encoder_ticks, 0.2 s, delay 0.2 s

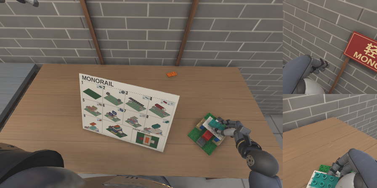R joints -26 16 11 126 22 -50 52, 421 -276 92, 38 52 -77, 80 -60 -1, 16, tips 15 24 125, 15 65 125, 7 45 63, -10 43 56, -22 42 51. L joints 13 78 40 139 67 -94 110, 420 369 560, 73 -39 -56, -52 -85 -8, 96, tips 15 12 123, 21 -106 124, 4 -106 125, -13 -107 122, -28 -104 102. Torso joints 780. Base. Head 13 55. Camera 120 16 680, 55 12 -82, 22 -98 0
1750,2233,2174,3487,2301,1482,2635,16,15,24,125,15,65,125,7,45,63,-10,43,56,-22,42,51,2200,2941,2505,3634,2807,974,3305,96,15,12,123,21,-106,124,4,-106,125,-13,-107,122,-28,-104,102,780,0,0,2048,2192,2678

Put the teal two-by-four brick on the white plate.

1750,2232,2174,3488,2300,1481,2636,26,15,19,125,15,75,125,7,44,68,-10,41,60,-21,41,51,2200,2941,2505,3634,2807,974,3305,96,15,12,123,21,-106,124,4,-106,125,-13,-107,122,-28,-104,102,780,0,0,2048,2192,2678
